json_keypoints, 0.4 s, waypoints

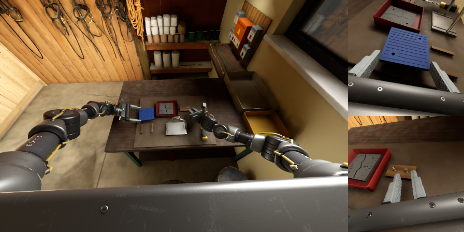R 636 -147 55, 83 33 -46, 37 -93 -1, 21. L 623 220 44, 10 -87 -49, -99 -11 0, 101. Base. Head -2 55. Camera 122 -3 738, 57 -2 -82, -4 -100 0
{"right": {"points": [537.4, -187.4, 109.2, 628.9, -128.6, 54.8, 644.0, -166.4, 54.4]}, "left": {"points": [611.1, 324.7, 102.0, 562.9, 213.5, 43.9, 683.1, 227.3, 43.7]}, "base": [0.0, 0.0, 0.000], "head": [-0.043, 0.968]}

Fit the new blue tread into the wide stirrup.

{"right": {"points": [537.1, -187.3, 108.7, 628.7, -128.4, 54.2, 643.7, -166.2, 53.8]}, "left": {"points": [610.9, 324.9, 139.0, 567.5, 214.3, 81.0, 677.8, 226.8, 80.9]}}
